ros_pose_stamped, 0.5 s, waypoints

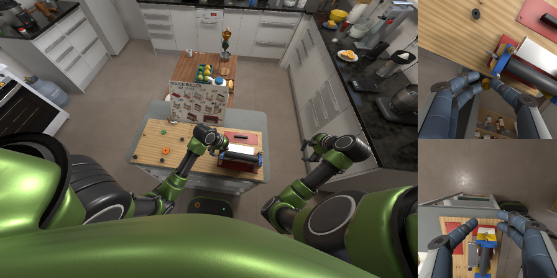R 425 -441 1164, 0 0 -100, -99 -14 0, 32, tips 0 -25 146, 12 24 146, -12 24 147. L 396 -3 1115, 0 1 -100, 33 -95 -1, 14, tips 0 13 146, 12 -22 147, -12 -14 147. Base. Head 8 62. Camera 97 7 1825, 47 6 -88, 13 -99 0
right_pose: {position: {x: 0.4254, y: -0.4411, z: 1.1636}, orientation: {x: 0.754, y: -0.657, z: 0.001, w: 0.001}}
right_gripper: {position: 0.0324}
right_thumb: {thumb_x: 0.0000, thumb_y: -0.0252, thumb_z: 0.1457}
right_index: {index_x: 0.0115, index_y: 0.0245, index_z: 0.1465}
right_middle: {middle_x: -0.0115, middle_y: 0.0240, middle_z: 0.1471}
left_pose: {position: {x: 0.3961, y: -0.0027, z: 1.1146}, orientation: {x: -0.986, y: -0.165, z: -0.003, w: 0.005}}
left_gripper: {position: 0.0142}
left_thumb: {thumb_x: 0.0000, thumb_y: 0.0131, thumb_z: 0.1458}
left_index: {index_x: 0.0115, index_y: -0.0222, index_z: 0.1469}
left_middle: {middle_x: -0.0115, middle_y: -0.0143, middle_z: 0.1471}
base: {forward: 0.0000, left: 0.0000, turn_left: 0.000}
head: {pan: 0.133, tilt: 1.081}

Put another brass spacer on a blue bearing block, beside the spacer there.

right_pose: {position: {x: 0.4254, y: -0.4414, z: 1.1633}, orientation: {x: 0.754, y: -0.657, z: 0.001, w: 0.002}}
right_gripper: {position: 0.0326}
right_thumb: {thumb_x: 0.0000, thumb_y: -0.0253, thumb_z: 0.1457}
right_index: {index_x: 0.0115, index_y: 0.0243, index_z: 0.1465}
right_middle: {middle_x: -0.0115, middle_y: 0.0237, middle_z: 0.1471}
left_pose: {position: {x: 0.3797, y: -0.2109, z: 1.1303}, orientation: {x: -0.998, y: -0.064, z: 0.000, w: 0.000}}
left_gripper: {position: 0.0000}
left_thumb: {thumb_x: 0.0000, thumb_y: 0.0102, thumb_z: 0.1448}
left_index: {index_x: 0.0115, index_y: -0.0221, index_z: 0.1470}
left_middle: {middle_x: -0.0115, middle_y: -0.0076, middle_z: 0.1447}
base: {forward: 0.0000, left: 0.0001, turn_left: 0.000}
